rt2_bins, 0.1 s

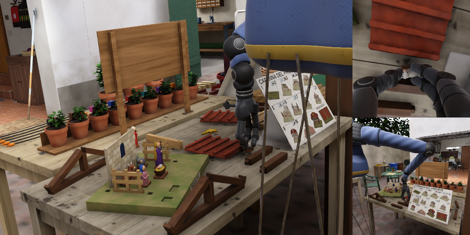R 530 -302 49, 2 -7 -100, 22 -97 8, 13, tips 0 -26 176, 15 8 178, -15 11 178. Base. Camera -355 817 554, 73 -64 -26, -67 -73 -9

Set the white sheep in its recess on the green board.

0 128 128 130 128 128 128 255 128 128 128 128 128 128 128 128 128 128 128 128
